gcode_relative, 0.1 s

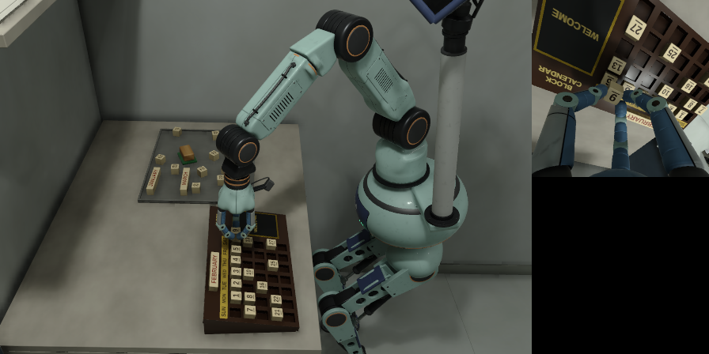R 432 272 101, 3 4 -100, 4 100 4, 19, tips 0 -29 148, 9 6 148, -9 6 148. Base. Camera 443 1186 960, -7 -80 -60, -100 7 2

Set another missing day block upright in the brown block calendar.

G91 G1 X-5.7 Y24.0 Z-0.9 A0.3 B-0.1 C0.2 S3.8
